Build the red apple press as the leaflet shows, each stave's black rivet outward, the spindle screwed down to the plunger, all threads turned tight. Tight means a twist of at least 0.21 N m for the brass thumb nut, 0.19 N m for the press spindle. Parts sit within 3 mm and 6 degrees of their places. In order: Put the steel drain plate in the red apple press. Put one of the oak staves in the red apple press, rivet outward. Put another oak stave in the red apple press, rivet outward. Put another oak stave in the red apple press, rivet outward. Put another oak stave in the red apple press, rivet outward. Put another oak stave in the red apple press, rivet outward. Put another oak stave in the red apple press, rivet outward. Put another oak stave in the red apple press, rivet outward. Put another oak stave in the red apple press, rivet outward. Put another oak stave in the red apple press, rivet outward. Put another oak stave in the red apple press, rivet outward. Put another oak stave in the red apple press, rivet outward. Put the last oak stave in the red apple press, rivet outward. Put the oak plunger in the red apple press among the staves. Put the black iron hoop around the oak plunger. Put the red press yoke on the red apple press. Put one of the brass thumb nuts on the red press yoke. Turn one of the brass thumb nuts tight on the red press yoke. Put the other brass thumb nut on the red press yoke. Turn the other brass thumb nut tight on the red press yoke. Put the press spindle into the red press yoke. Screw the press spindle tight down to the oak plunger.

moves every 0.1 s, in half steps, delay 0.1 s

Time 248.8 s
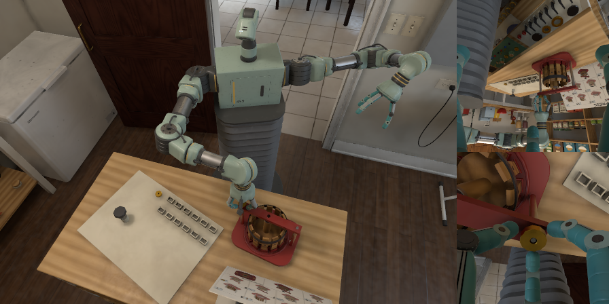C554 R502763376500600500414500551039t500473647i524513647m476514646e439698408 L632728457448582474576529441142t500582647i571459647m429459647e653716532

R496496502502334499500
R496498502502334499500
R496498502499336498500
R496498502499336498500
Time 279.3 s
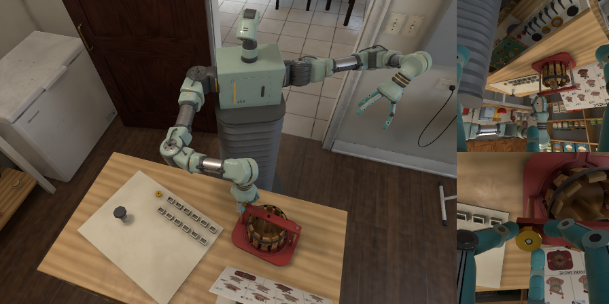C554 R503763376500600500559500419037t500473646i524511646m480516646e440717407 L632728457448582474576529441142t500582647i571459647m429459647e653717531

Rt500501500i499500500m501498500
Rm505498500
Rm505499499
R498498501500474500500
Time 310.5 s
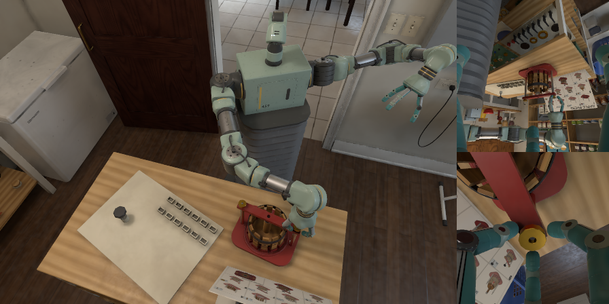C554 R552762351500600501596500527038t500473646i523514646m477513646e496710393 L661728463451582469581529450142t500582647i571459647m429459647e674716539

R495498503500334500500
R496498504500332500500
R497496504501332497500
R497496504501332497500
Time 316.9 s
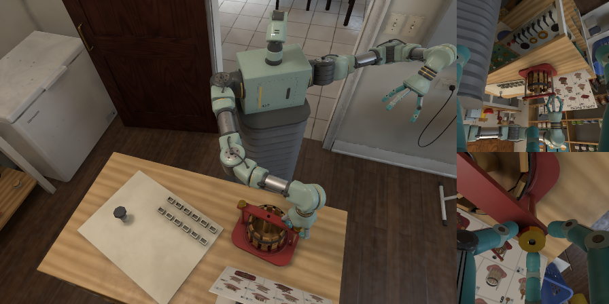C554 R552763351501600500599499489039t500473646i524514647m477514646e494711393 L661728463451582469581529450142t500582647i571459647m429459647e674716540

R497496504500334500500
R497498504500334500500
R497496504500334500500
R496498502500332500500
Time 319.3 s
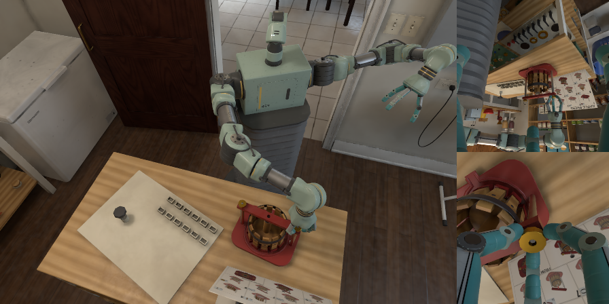C554 R552763351500600499514499401028t500479647i519512647m480512647e495697395 L661728463451582469581529450142t500582647i571459647m429459647e674716540

Rt500518490i479486486m523487486
R496496504499508498500t500517491m521488487
R497496504499550498500i481487488m520488488
R497496504500598500500m520487488
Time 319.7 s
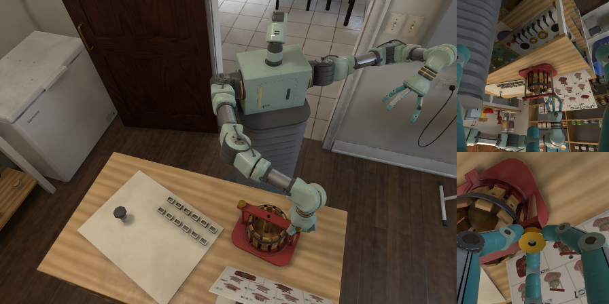C554 R552763351500600499515499401024t500480646i517511645m483510646e495697394 L661728463451582469581529450142t500582647i571459647m429459647e674716540

R497496504500638500500
R497496504500656500500
R497496504500664500500
R497496504500666500500
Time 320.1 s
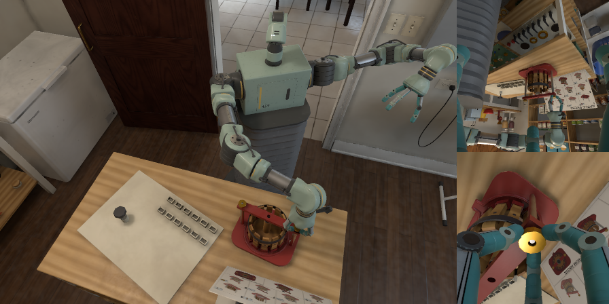C554 R552763351500600499457499410024t500480646i517510645m483511646e495698394 L661728463451582469581529450142t500582647i571459647m429459647e674716540

R497496504500668500500m518485488
R497496504498668501500
R497496504498668501500e506520499
R499496503498668501500
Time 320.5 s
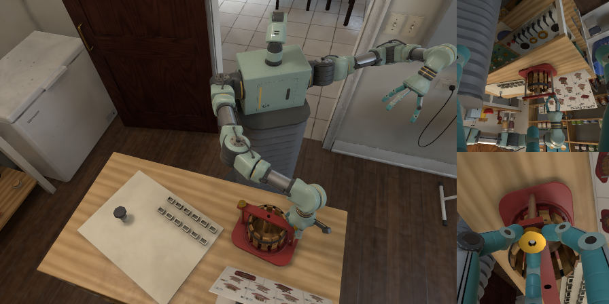C554 R552763351499600500403499476024t500480646i517510645m483511646e495699394 L661728463451582469581529450142t500582647i571459647m429459647e674716540

R499496503500668500500
R499496503500668500500
R499496503500668500500
R499496503498668501500
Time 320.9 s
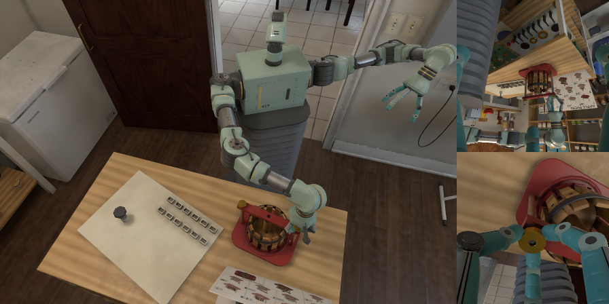C554 R552763351499600501421499561024t500480646i517510645m483511646e495702394 L661728463451582469581529450142t500582647i571459647m429459647e674716540

R498496501498668501500
R498496501498668501500
R498496501500668500500
R496496502500668500500e502526499
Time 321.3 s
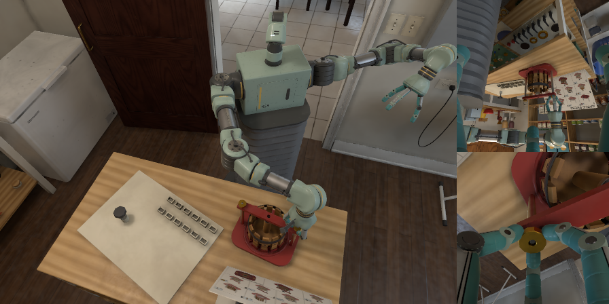C554 R552763352500600501498499600024t500480645i517510646m483511645e495704394 L661728463451582469581529450142t500582647i571459647m429459647e674716539

R496496502500668500500i481487488m518484488 Le502498495
R496496502498668501500
R496496502498668501500
R496496502498668501500
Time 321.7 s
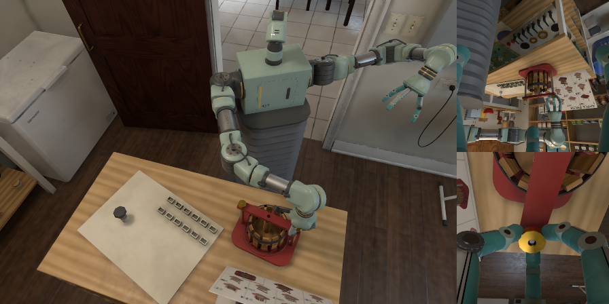C554 R552763352500600501576499565024t500479646i517510645m483510645e495708393 L661728463451582469581529450142t500582647i571459647m429459647e674716540

R496496502500668500500
R496496502500668500500t500513494i485490492m513489492
R495496503500666500500t500505498i495497498m505496498
R495496503500658500500t500499500i501500500m499500500
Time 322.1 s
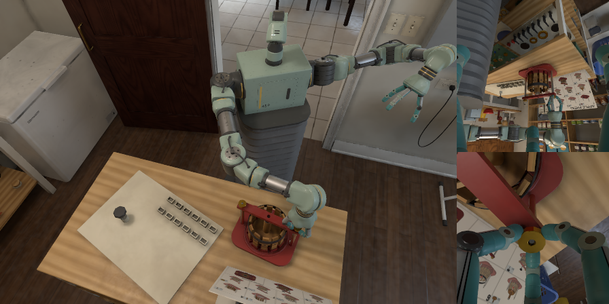C554 R552763351500600500598500481024t500479646i517509645m483510645e495712393 L661728463451582469581529450142t500582647i571459647m429459647e674717540

R496496504500618500500t500498500i502501500m498501500
R496496504500570500500t500497500i502502500m497501500
Rt500497500i502502500
R497498504
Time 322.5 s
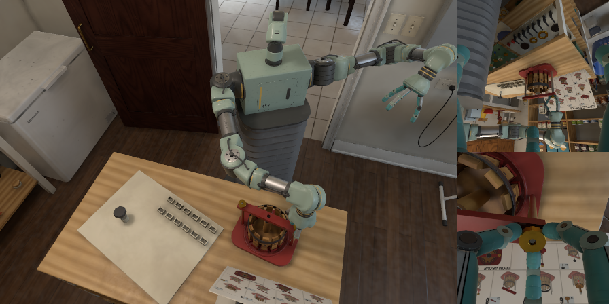C554 R552763351500600500563500422030t500476646i520510646m481512646e495714393 L661728463451582469581529450142t500582647i571459647m429459647e674717540

Rt500499500
hold
R497498504500492500500
R497498504500450500500
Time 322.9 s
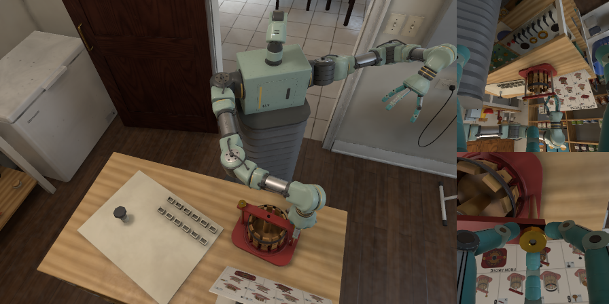C554 R552763351500600500560500420033t500474646i521512646m480512646e495714393 L661728463451582469581529450142t500582647i571459647m429459647e674717539

R496496502499402498500
R496496502499364498500
R496496502499344498500
R496496502500336500500t500499500i501501500m498501500
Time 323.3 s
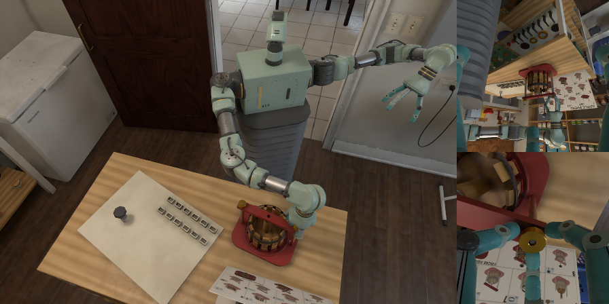C554 R552763351500600500585500448033t500474646i521512646m479512646e495713393 L661728463451582469581529450142t500582647i571459647m429459647e674717539

R496496502500334500500i502501500
R496496502500334500500m497501500e510482502
R497496504500334500500
R497496504500332500500t500499500i501501500
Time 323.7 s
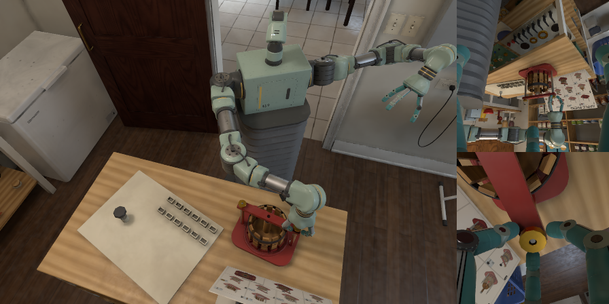C554 R552763351500600500595500532036t500474646i523513646m478513646e494708393 L661728463451582469581529450142t500582647i571459647m429459647e674717539

R497496504500332500500
R496496502500332500500
R496496502502334499500m500501500
R496498502502334499500
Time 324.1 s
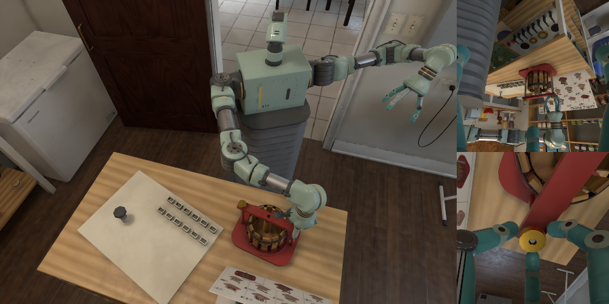C554 R552763351500600500534500594038t500473646i524514646m476513646e495705393 L661728463451582469581529450142t500582647i571459647m429459647e674717539

R497498504502332499500
R497498504499332498500
R497498504499332498500
R497496504499332498500
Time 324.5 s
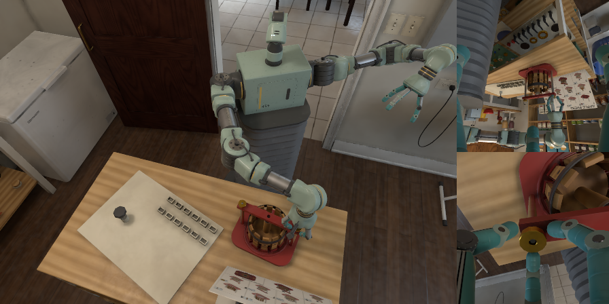C554 R552763351499600501449499586039t500473646i524514646m477514646e495702394 L661728463451582469581529450142t500582647i571459647m429459647e674717539

R496496502500334500500e508494503
R496496502500334500500
R497498504500334500500
R497498504500332500500
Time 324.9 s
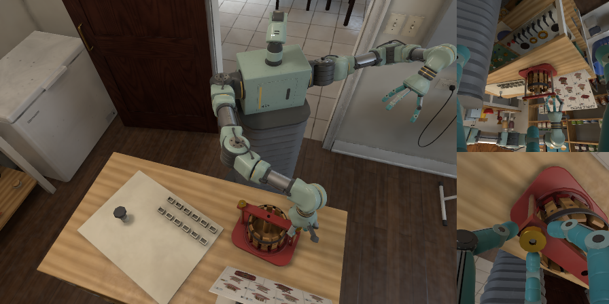C554 R552763351499600500401499514039t500473646i524514646m477514646e495700394 L661728463451582469581529450142t500582647i571459647m429459647e674717539

R497498504500332500500
R496496502500332500500
R496496502502332499500t500503500i497498500m503498500
R497498504502332499500t500507500i494497500m506496500
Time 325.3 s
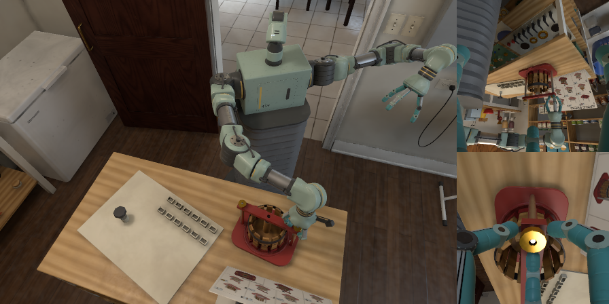C554 R552763351499600499427499432039t500473646i524514646m477514646e495698394 L661728463451582469581529450142t500582647i571459647m429459647e674717539

R497498504502340499500t500504499i494497498m505497498
R497498504500382500500t500501500i498499500m501499500
R496496502t500498501i497498501
R497496504500470500500t500503500i496497499m505498499
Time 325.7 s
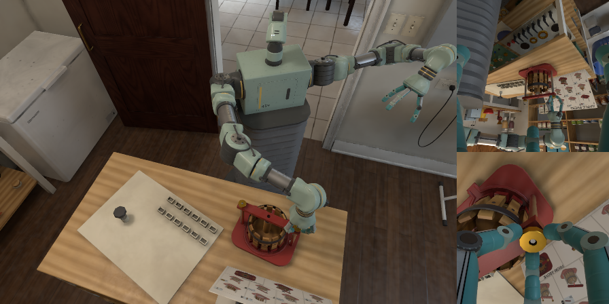C554 R552763351500600500502500400029t500477646i519512646m480511646e495697395 L661728463451582469581529450142t500582647i571459647m429459647e674717539

Rt500511496i487492493m514492494
Rt500518492i480488487m521488488
Rt500511495i486491492m514492493
R496496504499508498500i488491493
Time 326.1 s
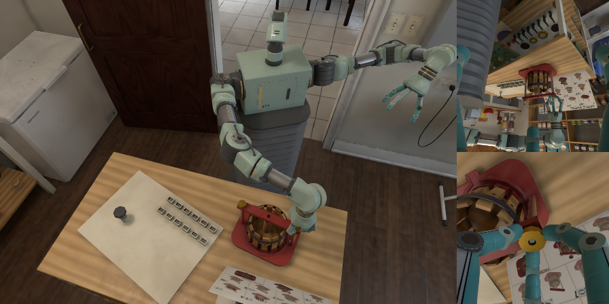C554 R552763351500600500515500401025t500479646i517511645m482510645e496696395 L661728463451582469581529450142t500582647i571459647m429459647e674717539

R497496504499550498500
R497496504500598500500i487490492m514492492
R497496504500638500500i487492493m512491493
R497496504500656500500e508518498
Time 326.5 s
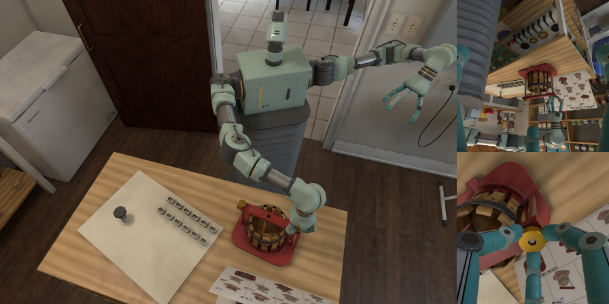C554 R552763351500600500495500400025t500479645i517510645m483511645e495697395 L661728463451582469581529450142t500582647i571459647m429459647e674717539

R497496504498664501500t500512495i484491492m514490493
R497496504498666501500t500513494i482490490m516489491
R497496504498668501500t500515493i480488489m518487489
R497496504500668500500
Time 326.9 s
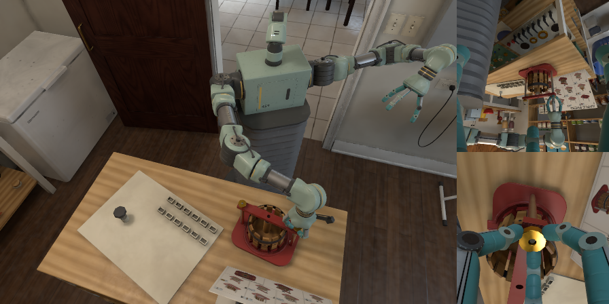C554 R552763351499600500422499437025t500479645i517510645m483511645e495699394 L661728463451582469581529450142t500582647i571459647m429459647e674717539

R497496504500668500500
R499496503500668500500
R499496503498668501500
R499496503498668501500
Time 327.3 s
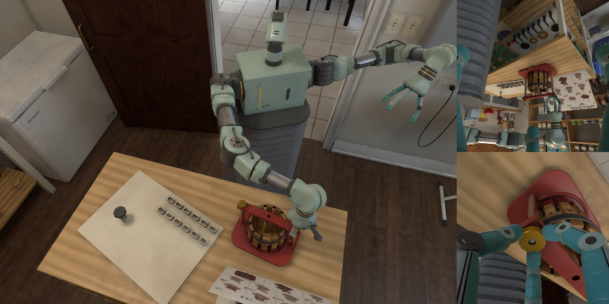C554 R552763351499600501402499521024t500479645i517510646m483511645e495700394 L661728463451582469581529450142t500582647i571459647m429459647e674717539

R499496503498668501500e506522499
R498496501500668500500
R498496501500668500500
R498496501500668500500
